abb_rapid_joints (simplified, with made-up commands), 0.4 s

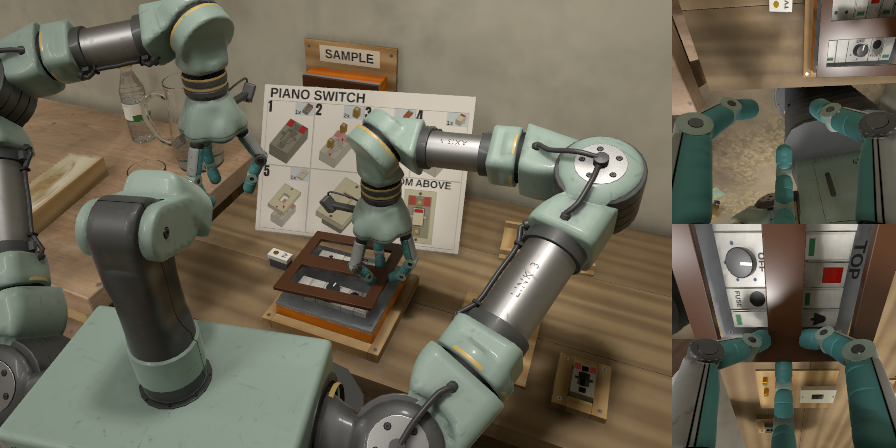R joints 121 35 -102 116 -98 104 -93, 406 -139 100, 0 -2 -100, 74 -67 1, 26, tips 0 -22 146, 20 12 146, -15 9 145. L joints 137 26 -97 99 -88 121 -43, 379 99 260, 0 1 -100, 26 -97 -1, 56, tips 0 36 147, 31 -18 147, -31 -18 147. Torso joints 188. Base. Camera -273 -247 707, 78 21 -59, 23 -97 -4
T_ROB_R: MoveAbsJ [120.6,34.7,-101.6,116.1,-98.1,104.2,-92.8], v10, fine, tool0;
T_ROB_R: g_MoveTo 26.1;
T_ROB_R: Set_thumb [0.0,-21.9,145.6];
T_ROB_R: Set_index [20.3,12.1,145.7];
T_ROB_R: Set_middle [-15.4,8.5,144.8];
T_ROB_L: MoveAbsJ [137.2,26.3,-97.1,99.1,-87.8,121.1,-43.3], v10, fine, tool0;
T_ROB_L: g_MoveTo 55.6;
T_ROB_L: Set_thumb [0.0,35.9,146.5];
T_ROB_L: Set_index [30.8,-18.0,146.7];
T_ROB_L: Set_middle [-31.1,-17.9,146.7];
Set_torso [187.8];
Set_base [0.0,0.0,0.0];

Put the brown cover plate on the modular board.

T_ROB_R: MoveAbsJ [118.7,34.5,-102.3,117.4,-99.7,102.7,-90.7], v40, fine, tool0;
T_ROB_R: g_MoveTo 11.3;
T_ROB_R: Set_thumb [0.0,2.6,132.0];
T_ROB_R: Set_index [-9.2,-6.0,125.9];
T_ROB_R: Set_middle [11.4,-8.6,125.3];
T_ROB_L: Set_thumb [0.0,35.1,146.8];
T_ROB_L: Set_index [30.8,-18.2,146.7];
T_ROB_L: Set_middle [-31.1,-18.0,146.7];
